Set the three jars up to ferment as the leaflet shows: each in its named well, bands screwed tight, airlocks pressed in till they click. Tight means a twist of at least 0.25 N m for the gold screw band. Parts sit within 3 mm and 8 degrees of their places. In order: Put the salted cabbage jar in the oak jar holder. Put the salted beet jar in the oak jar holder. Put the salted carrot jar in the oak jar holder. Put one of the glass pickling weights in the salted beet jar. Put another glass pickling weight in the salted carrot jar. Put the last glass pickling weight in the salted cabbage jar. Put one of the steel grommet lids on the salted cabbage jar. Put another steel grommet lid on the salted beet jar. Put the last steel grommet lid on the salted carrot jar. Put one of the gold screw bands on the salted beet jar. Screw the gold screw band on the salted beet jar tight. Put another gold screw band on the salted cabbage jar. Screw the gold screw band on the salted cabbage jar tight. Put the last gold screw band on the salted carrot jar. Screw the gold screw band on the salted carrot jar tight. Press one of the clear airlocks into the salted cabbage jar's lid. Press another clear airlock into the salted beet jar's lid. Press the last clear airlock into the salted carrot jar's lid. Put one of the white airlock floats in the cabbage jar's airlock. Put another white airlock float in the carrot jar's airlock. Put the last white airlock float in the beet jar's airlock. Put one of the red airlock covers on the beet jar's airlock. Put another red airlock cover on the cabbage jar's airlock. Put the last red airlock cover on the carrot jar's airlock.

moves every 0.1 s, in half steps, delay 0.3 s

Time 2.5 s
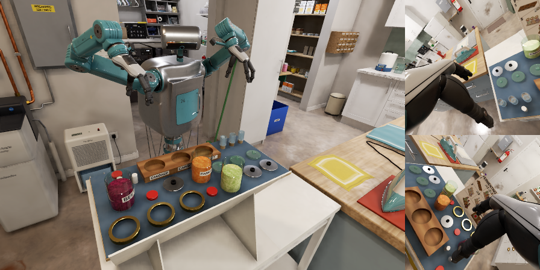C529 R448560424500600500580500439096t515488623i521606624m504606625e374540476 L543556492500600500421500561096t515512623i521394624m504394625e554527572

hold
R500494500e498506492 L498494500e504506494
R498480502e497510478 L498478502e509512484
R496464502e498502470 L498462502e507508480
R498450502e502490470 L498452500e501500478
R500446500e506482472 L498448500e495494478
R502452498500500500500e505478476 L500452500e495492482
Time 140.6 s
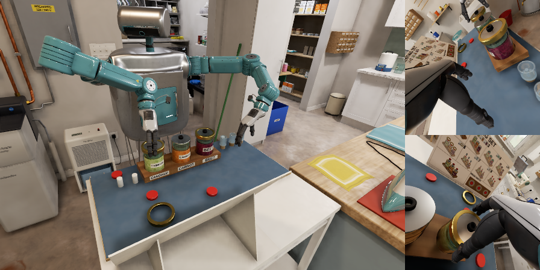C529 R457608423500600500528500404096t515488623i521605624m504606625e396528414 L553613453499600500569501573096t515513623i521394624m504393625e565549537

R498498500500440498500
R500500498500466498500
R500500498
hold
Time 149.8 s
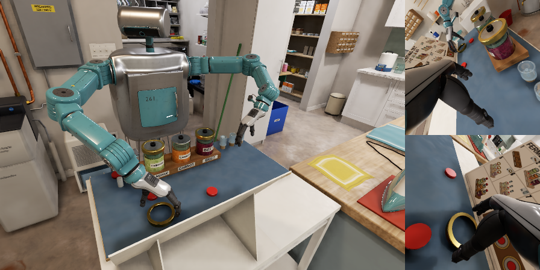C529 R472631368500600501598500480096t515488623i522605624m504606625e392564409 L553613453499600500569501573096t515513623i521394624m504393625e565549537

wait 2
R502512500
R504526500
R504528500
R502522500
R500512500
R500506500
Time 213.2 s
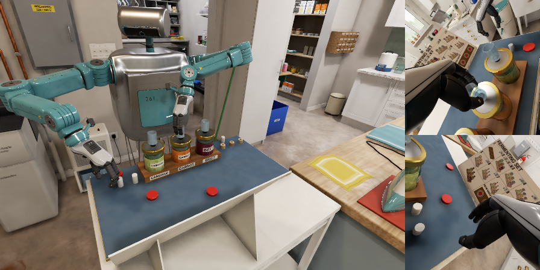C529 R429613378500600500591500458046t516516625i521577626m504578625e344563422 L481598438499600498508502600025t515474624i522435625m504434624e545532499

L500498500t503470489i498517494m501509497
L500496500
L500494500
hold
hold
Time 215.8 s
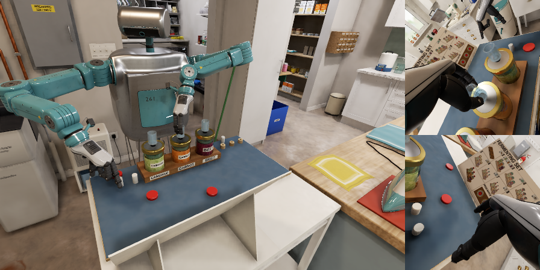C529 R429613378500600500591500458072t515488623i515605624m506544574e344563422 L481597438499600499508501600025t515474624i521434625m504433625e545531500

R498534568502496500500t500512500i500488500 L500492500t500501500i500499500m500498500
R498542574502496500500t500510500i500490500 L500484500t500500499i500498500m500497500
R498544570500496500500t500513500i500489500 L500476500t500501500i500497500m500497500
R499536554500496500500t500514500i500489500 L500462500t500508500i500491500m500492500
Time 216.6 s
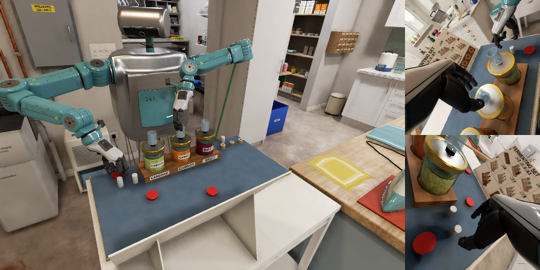C529 R428624398499600500593501463031t515516625i515582626m506544574e338565428 L481592438499600499508501600036t515479625i521429625m504428625e545528501

Rt501513497i501488497m500500498 L601504522500528500500e553534581
Rt500501500i500498500m500500501 L603516522500522500500t500499500
Rt501509499i501491499m500500499 L603522520500520500500
Rt499495501i499505501m500500501 L601528520502520498500
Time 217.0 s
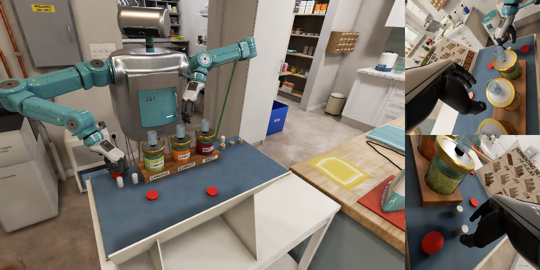C529 R428626400500600500593500464022t515521624i515573625m506544574e337565428 L493584441499600499525501597047t515485625i521423625m504423625e553529514

L601532520500520498500
L599534522500518498500
L599538522500518500500
L595544520500520500500e508534531
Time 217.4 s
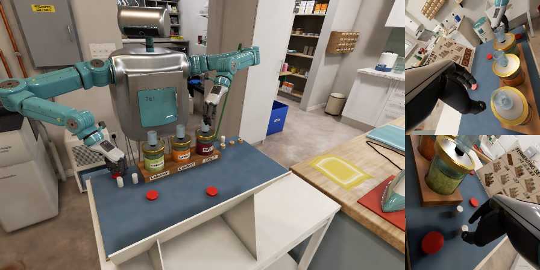C529 R428626400500600500593500464012t516528623i516565624m506544573e337565428 L515589445499600500539501592046t515484625i521423625m504423625e562538529

L593550517500522498500e505528520
L587558517500524498500
L577564517500524498500
L553560511500522498500
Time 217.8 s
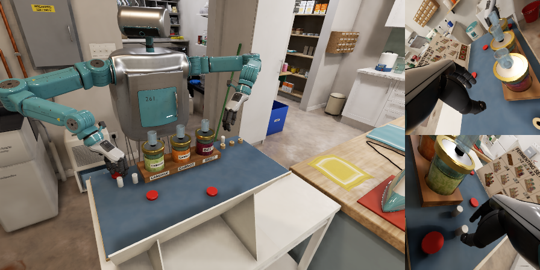C529 R428626400500600500593500464020t515522624i515571625m506544574e337565428 L536597449498600500552501586046t515484625i521423625m504423625e565547539

L528548506500518498500
L510526501500512498500
hold
L500502500500500500500
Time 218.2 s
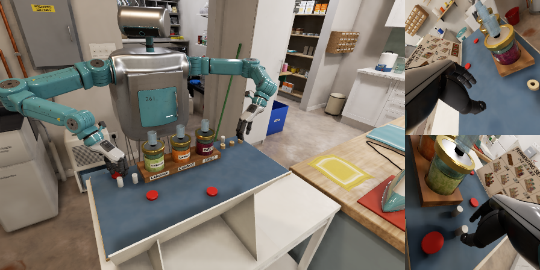C529 R428626400500600500593500464020t515522624i515571625m506544574e337565428 L552611452499600500566501575046t515484625i521423625m504423625e566556538

hold
hold
hold
R502512498
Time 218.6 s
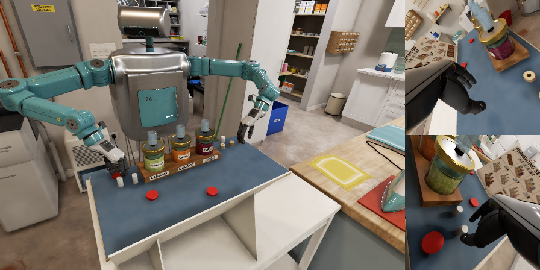C529 R428626400500600500593500464020t515522624i515571625m506544574e337565428 L553613452499600500569501572046t515484625i521423625m504423625e566556538

R504522498
R502526498
R500520500
R500512500
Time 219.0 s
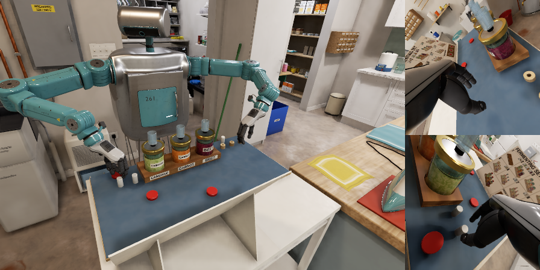C529 R428627400500600500593500464020t515522624i515571625m506544574e337565428 L553613452499600500569501573046t515484625i521423625m504423625e566556538

R500504500
hold
hold
Rt500505500i500496500
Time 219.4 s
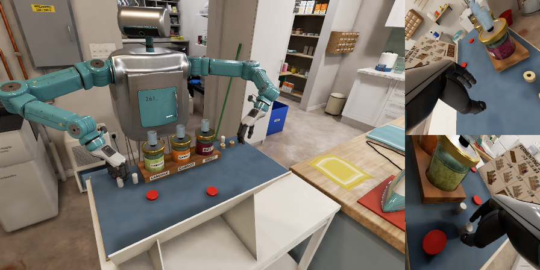C529 R429631400500600500593500464020t515522624i515571625m506544574e338566428 L553613452499600500569501573046t515484625i521423625m504423625e566556538

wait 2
Rt500504500i500496500
Rt500503500i500496500
Rt500503500i500496500
Rt500503500i500496500
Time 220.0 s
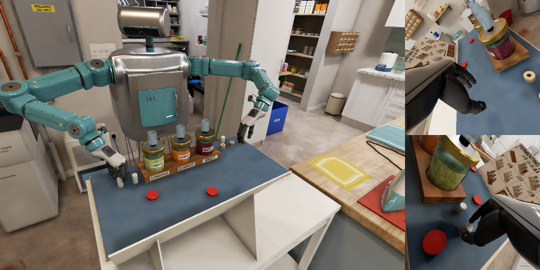C529 R429631400500600500593500464014t515527624i515568625m506544574e338566428 L553613452499600500569501573046t515484625i521423625m504423625e566556538

Rt500503500i500496500
Rt500503500i500496500
Rt500501499i500498499
R500490500m500500498
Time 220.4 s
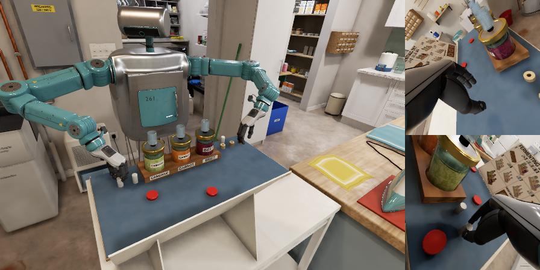C529 R429631400500600500593500464008t515530624i515563625m506544574e338566428 L553613452499600500569501573046t515484625i521423625m504423625e566556538

R500474500m500500497
R504444504t500503500i500498500
R512414509500502502500
R521396517
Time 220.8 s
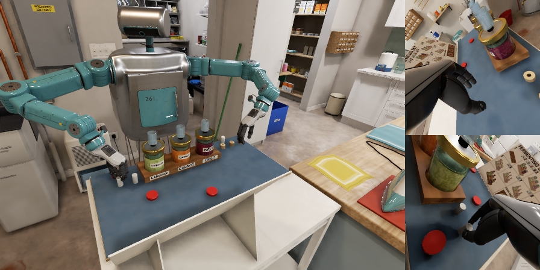C529 R429629400500600500593500464008t515530624i515562625m506544573e338566428 L553613452499600500569501573046t515484625i521423625m504423625e566556538

R531394524502502500500
R538398530e525476475
R544402537500502500500
R550408543
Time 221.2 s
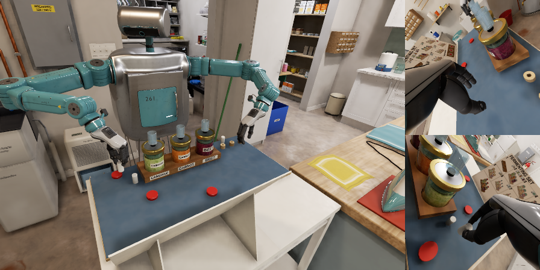C529 R433608403500600500593500462007t515531624i515562626m506544571e339562426 L553613452499600500569501573046t515484625i521423625m504423625e566556538

R555414545500502500500
R563422552502504500500
R569434558
R563462552500502500500
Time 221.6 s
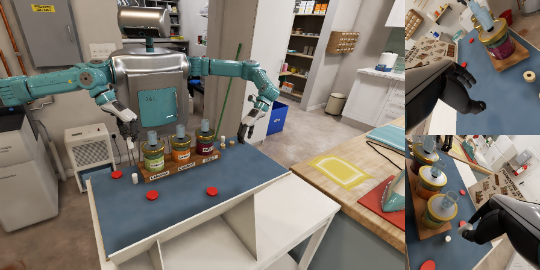C529 R443588412500600500592500461007t515531624i515562626m506544571e350557418 L553613452499600500569501573046t515484625i521423625m504423625e566556538

R544500535500502500500
R521518519
R506514508 L498498500
R502504502
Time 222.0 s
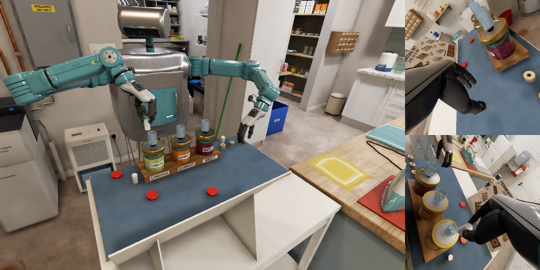C529 R455580421499600500591501459007t515531624i515562626m506544571e364553412 L553613452499600500569501573046t515484625i521423625m504423625e566556538

hold
hold
R500506498
R500514498
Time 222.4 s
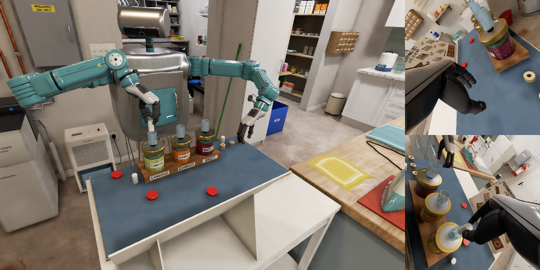C529 R457582423500600500591501459007t515531624i515562626m506544571e367554411 L553613452499600500569501573046t515484625i521423625m504423625e566556538

R500524498500502500500e494504502
R500532498
R500532500
R500526502
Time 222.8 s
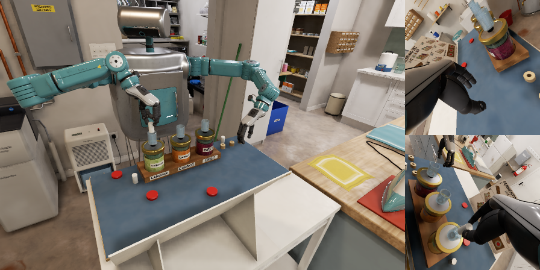C529 R457585423500600500591501459007t515531624i515562626m506544571e367554411 L553613452499600500569501573046t515484625i521423625m504423625e566556538

R500516500
hold
hold
hold
